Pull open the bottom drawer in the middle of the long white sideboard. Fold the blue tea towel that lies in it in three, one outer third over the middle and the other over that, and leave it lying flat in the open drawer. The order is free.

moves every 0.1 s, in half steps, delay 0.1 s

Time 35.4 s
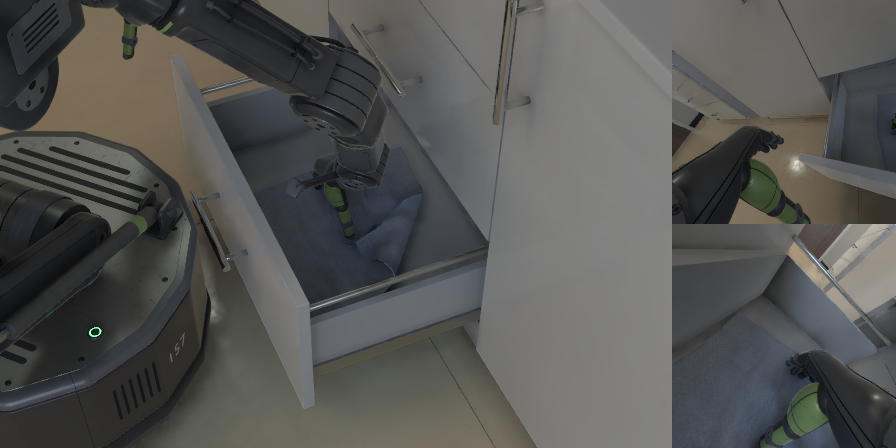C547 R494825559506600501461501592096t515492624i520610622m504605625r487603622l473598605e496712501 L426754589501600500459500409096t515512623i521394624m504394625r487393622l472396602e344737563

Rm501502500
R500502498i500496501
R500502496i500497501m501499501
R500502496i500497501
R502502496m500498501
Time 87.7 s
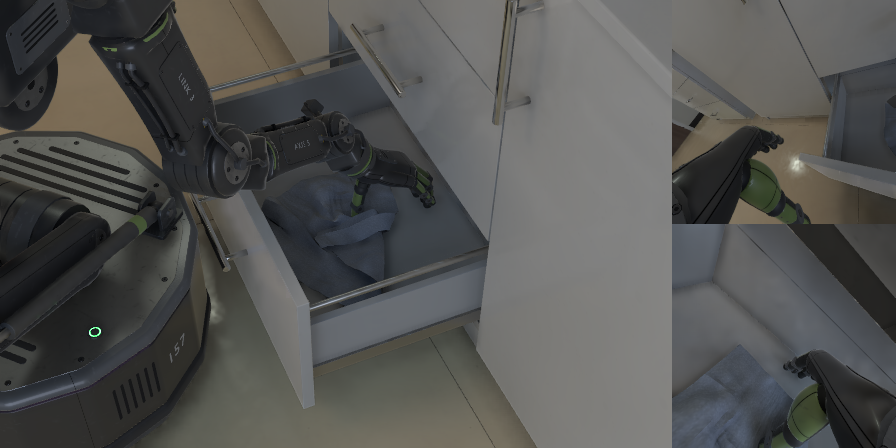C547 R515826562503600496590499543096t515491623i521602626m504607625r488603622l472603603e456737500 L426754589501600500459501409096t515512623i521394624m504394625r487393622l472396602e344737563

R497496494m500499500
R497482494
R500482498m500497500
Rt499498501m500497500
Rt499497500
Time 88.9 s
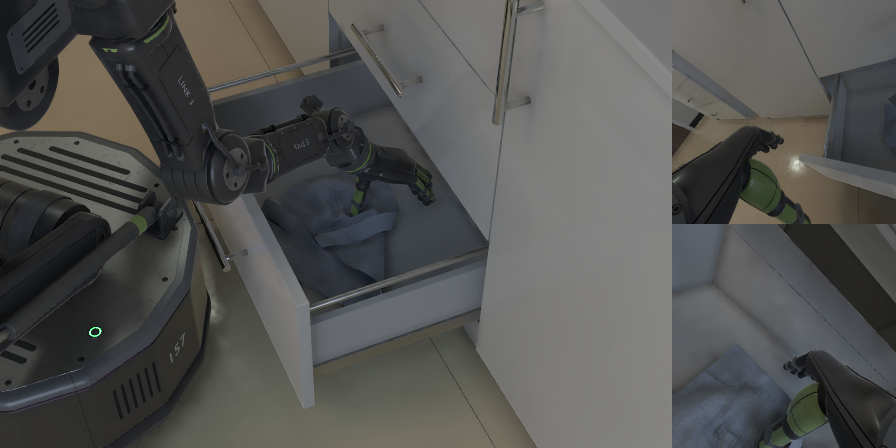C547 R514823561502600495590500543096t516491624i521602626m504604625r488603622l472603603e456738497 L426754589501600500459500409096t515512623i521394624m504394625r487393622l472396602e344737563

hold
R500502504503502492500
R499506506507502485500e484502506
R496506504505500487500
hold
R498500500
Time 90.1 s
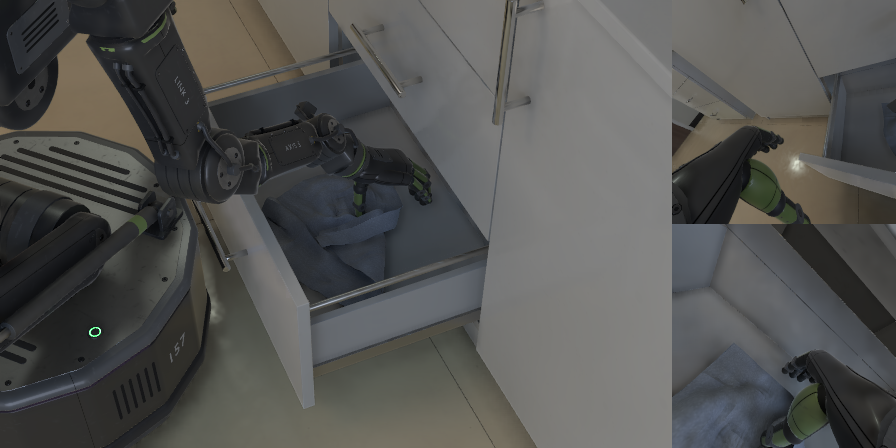C547 R515824562509600498590492543077t514500625i521592626m504592625r488593622l473595607e455738499 L426754589501600500460500409096t515512623i521394624m504394625r487393622l472396602e344737563

R511500505t501511500i500491500m500495500l500491502
R511500505t501506500i500496500m500496500r500496500
R512500503t500505500i500496500m500498500r500498500
R513500505502500496500i500499500r500496500l500496500
R511500505t501512500i500494500m500496500r500495500
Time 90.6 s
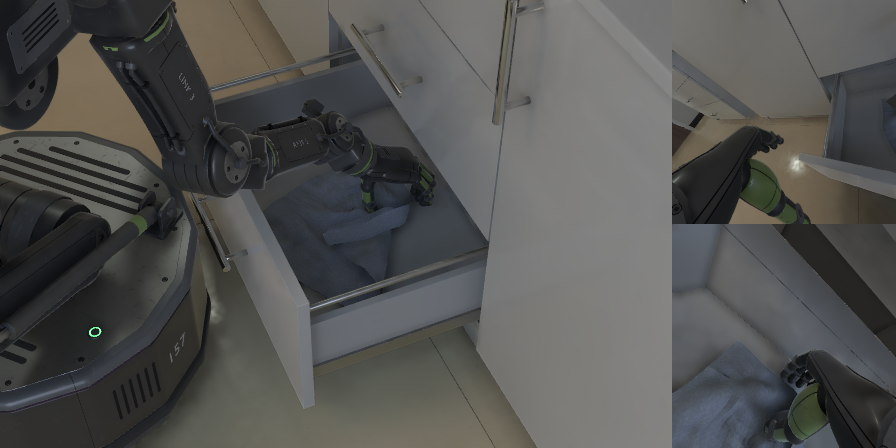C547 R519824564510599499590492543059t515509624i521584626m504583625r488582622l473584609e456737501 L426754589501600500459500409096t515512623i521394624m504394625r487393622l472396602e344737563

R511502505t501504500i500499500m500498500l500496500
R512502503t501512499i500495499m500496499r500497500l500497500
R510500503502502496500t500497500i500501500m500502500r500504500l500504500
R510500503t500496500m500502500
R511500505t500493500l500504500
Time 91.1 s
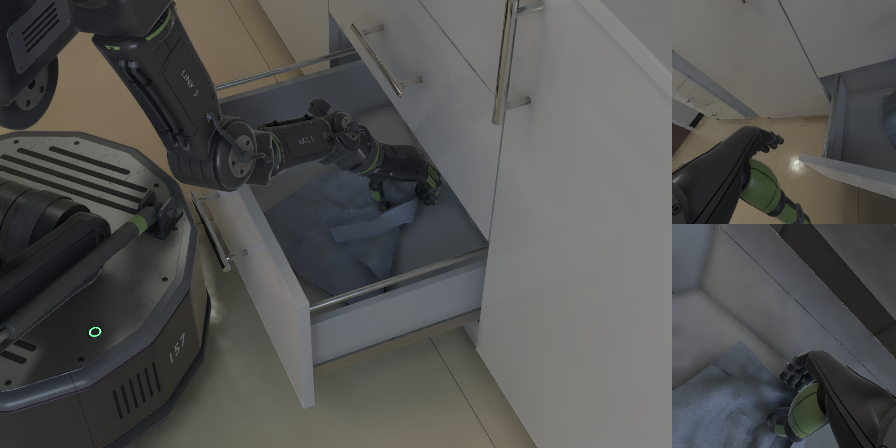C547 R521825565511599499590490542050t515516624i521580625m504581625r488580622l472583609e457737503 L426754589501600500459500409096t515512623i521394624m504394625r487393622l472396602e344737563

R513500505500500498500t501494500
R513500505
R510500503t501499501
hold
Rt501503501
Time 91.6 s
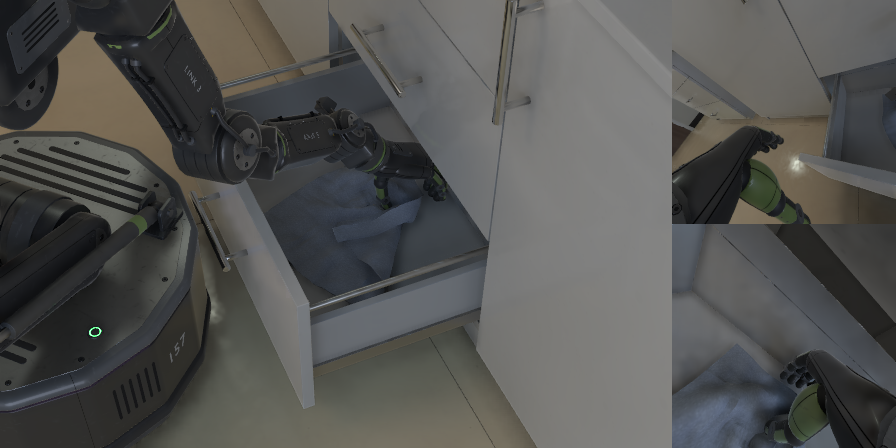C547 R524824566512599499590490542060t514506624i521582626m504582625r488583622l472585609e459736505 L426754589501600500459500409096t515512623i521394624m504394625r487393622l472396602e344737563

Rt502504501
R500498498t502505500
R491480495t502506500
R483458490502498498500t501505500
R474446476500486500500t500502500
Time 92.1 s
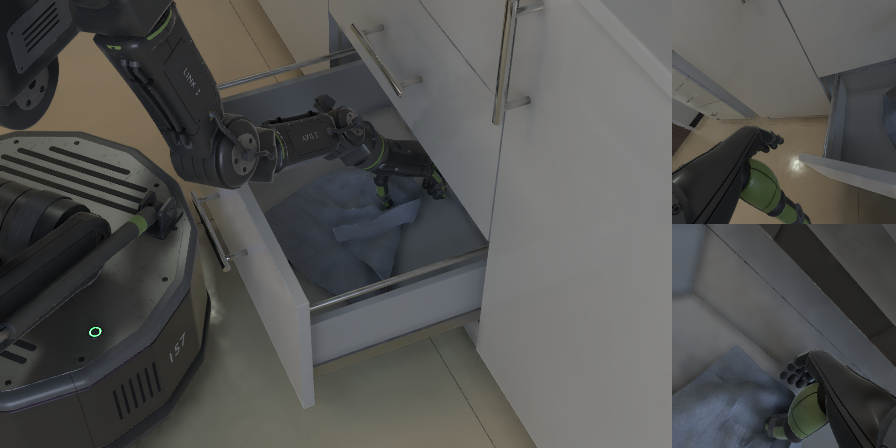C547 R521819564512599500589489543055t516512625i521582626m504582625r488583622l472585609e457737500 L426755589501600500459500409096t515512623i521394624m504394625r487393622l472396602e344737563

R467448467498476502500t499500500
R462456462498468504500t499499500
R464464459501464506500
R466468457501462506500
R466468457499462506500e560446414
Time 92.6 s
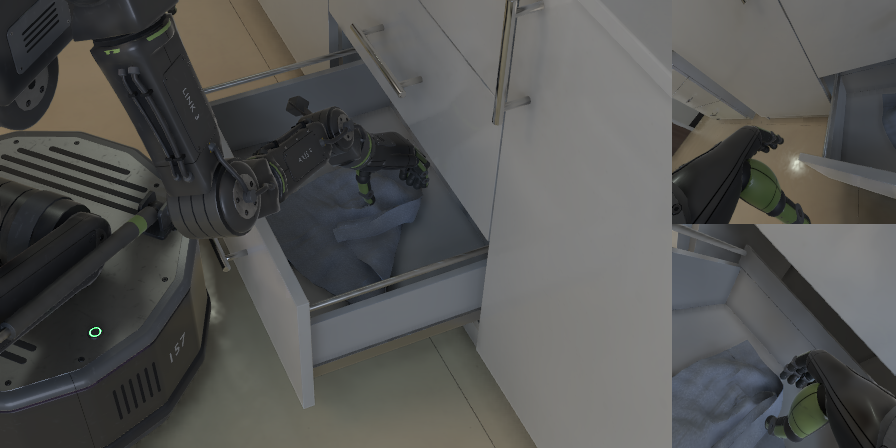C547 R512808554508600503572492569055t515512625i521582626m504582625r488583622l472585609e462731474 L426754589501600500459500409096t515512623i521394624m504394625r487393622l472396602e344737563

R466468457499462506500
R468468459499462506500
R470470463498466504500
R475476468498472504500
R484486481500482504500
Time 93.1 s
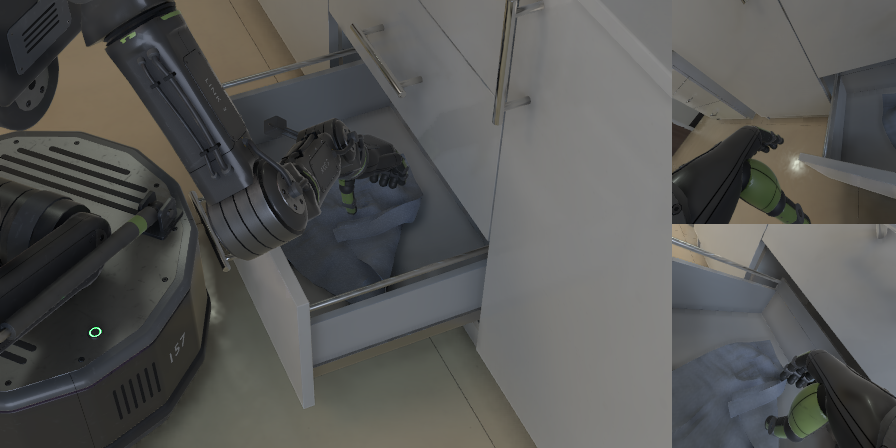C547 R504801544504600503550495587055t515512625i521582626m504582625r488583622l472585609e477715458 L426754589501600500459501409096t515512623i521394624m504394625r487393622l472396602e344737563

R497494494500494502500
hold
hold
R500498500
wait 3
R519510492500512500500
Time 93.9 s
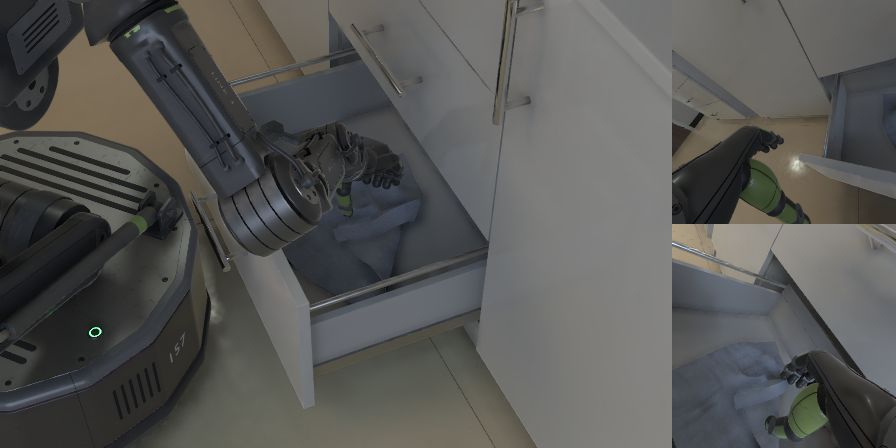C547 R503800543503600503548496588055t515512625i521582626m504582625r488583622l472585609e479713457 L426754589501600500459501409096t515512623i521394624m504394625r487393622l472396602e344737563

R539522484500524500500
R550530479502532500500
R554530477502536498500
R554532475500538498500
R556530476500538498500
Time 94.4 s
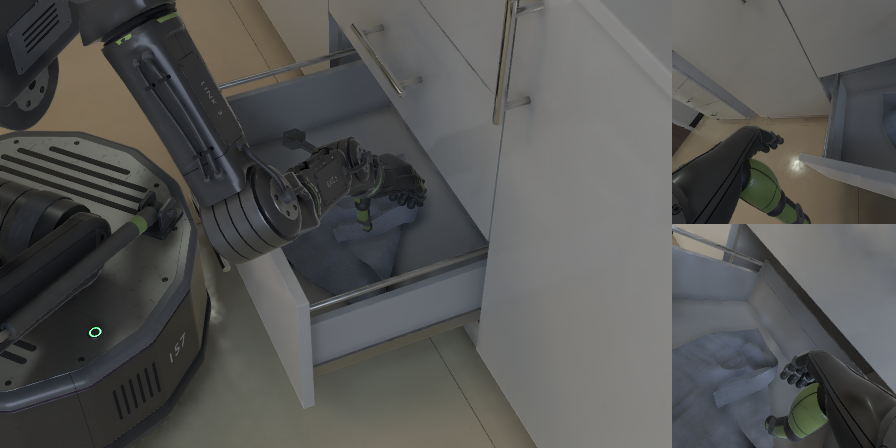C547 R515807538504600504568495573055t515512625i521582626m504582625r488583622l472585609e470722460 L426754589501600500459501409096t515512623i521394624m504394625r487393622l472396602e344737563

R556530476500538498500
R554530477502536498500
R550528479502532498500
R542524482500528498500
R525514489500518500500
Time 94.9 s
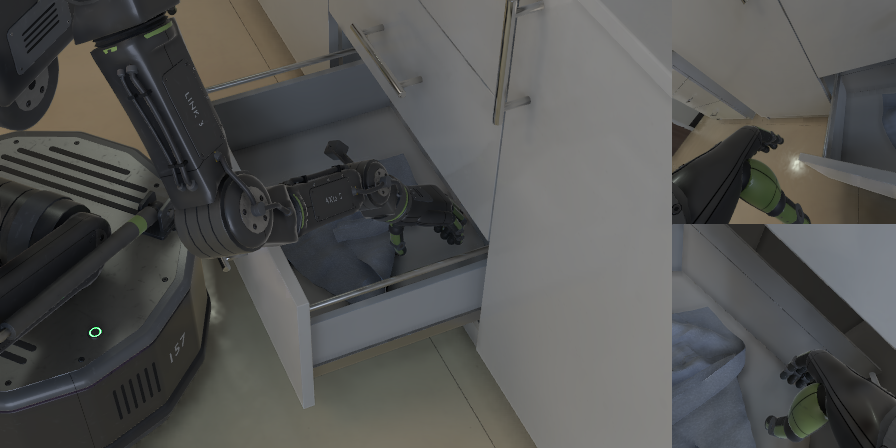C547 R530816531506600503589493545055t515512625i521582626m504582625r488583622l472585609e463730470 L426754589501600500459501409096t515512623i521394624m504394625r487393622l472396602e344737563

R508504497500506500500
hold
hold
hold
R491498507498488500500t500493500i500507500m500506500r500506500l500505500
R479498512498474500500t500490500i500510500m500509500r500509500l500506499
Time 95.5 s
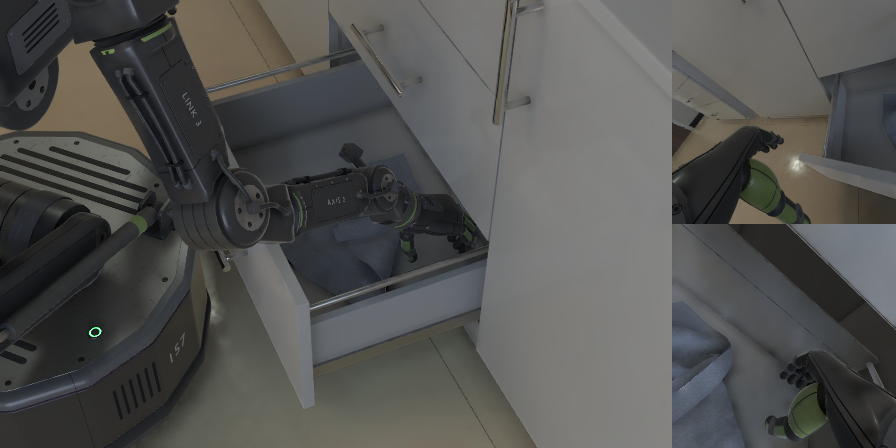C547 R530817532506600503589494546057t515511625i521583626m504583625r488584622l472586609e464730471 L426754589501600500459500409096t515512623i521394624m504394625r487393622l472396602e344737563

R474498517498466500500
R472500519498462500500l500503499
R470500519498462500500
R470500517498462500500
R470500517498462502500
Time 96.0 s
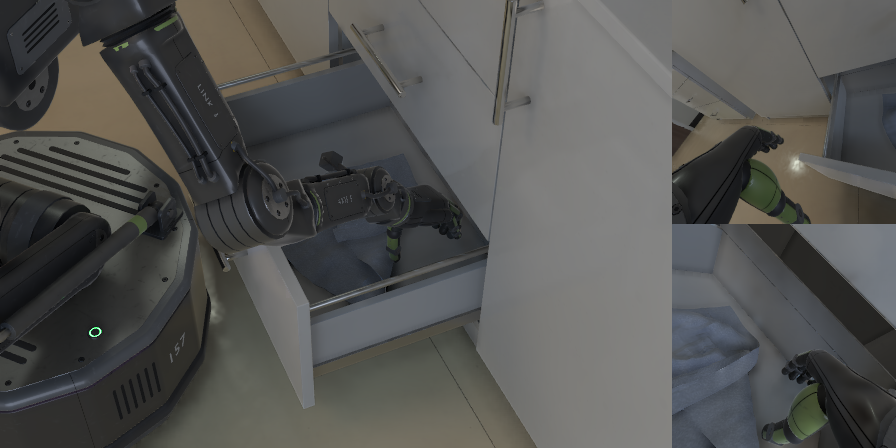C547 R523817536505600503569495573074t515502625i521591626m504591625r488592622l472592608e473723467 L426754589501600500459501409096t515512623i521394624m504394625r487393622l472396602e344737563

R470500519498462502500
R470500519498462502500
R470498519498462502500
R472498517498462500500
R470498519498462500500
